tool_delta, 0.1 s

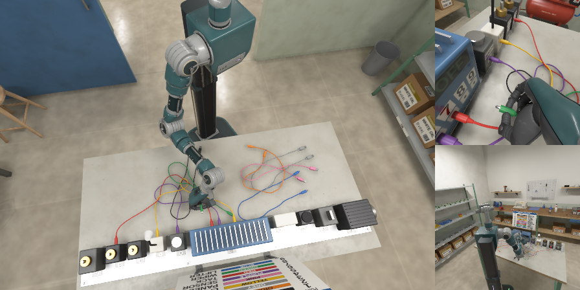R -64 1097 137, 23 90 -37, -97 19 -14, 2, tips 18 34 106, 19 57 108, 7 45 63, -10 43 56, -22 42 51. Base. Camera 1142, 1 92 39, 100 -1 0

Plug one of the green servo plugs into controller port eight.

R505501512500500502498t501504498i501494497m500500500r500500500l500500500 B500500500
